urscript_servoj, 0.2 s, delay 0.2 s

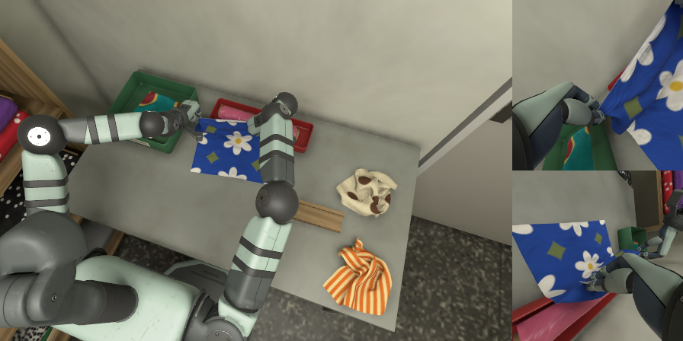R joints 118 7 42 47 35 -66 -141, 631 -101 111, 35 -9 -93, -40 89 -24, 0, tips 11 35 106, 18 41 105, 1 42 107, -10 38 103. L joints 130 20 52 98 53 13 -10, 610 118 113, 19 -1 -98, -98 -8 -19, 0, tips 9 -36 104, 17 -41 105, 3 -43 106, -11 -39 102. Torso joints 592. Base. Camera 141 -262 957, 39 15 -91, 34 -94 -1
servoj([2.0643, 0.1277, 0.7331, 0.8231, 0.6045, -1.1457, -2.4591]) # right
rq_move(255) # right
set_thumb([0.011, 0.035, 0.106]) # right
set_index([0.018, 0.041, 0.105]) # right
set_middle([0.001, 0.042, 0.107]) # right
set_ring([-0.010, 0.038, 0.103]) # right
servoj([2.2664, 0.3524, 0.9161, 1.7028, 0.9194, 0.2322, -0.1720]) # left
rq_move(255) # left
set_thumb([0.009, -0.036, 0.104]) # left
set_index([0.017, -0.041, 0.105]) # left
set_middle([0.003, -0.043, 0.106]) # left
set_ring([-0.011, -0.039, 0.102]) # left
set_torso([0.592])
set_base([0.000, 0.000, 0.0000])

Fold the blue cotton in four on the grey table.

servoj([2.1356, 0.0976, 0.6630, 0.9622, 0.6394, -1.1176, -2.4929]) # right
set_thumb([0.015, 0.058, 0.097]) # right
set_index([0.016, 0.030, 0.101]) # right
set_middle([0.004, 0.034, 0.102]) # right
set_ring([-0.010, 0.038, 0.102]) # right
servoj([2.2844, 0.3316, 0.9337, 1.8077, 1.0135, 0.2457, -0.0343]) # left
set_thumb([0.015, -0.055, 0.097]) # left
set_index([0.016, -0.029, 0.100]) # left
set_middle([0.004, -0.037, 0.103]) # left
set_base([0.000, 0.000, 0.0002])
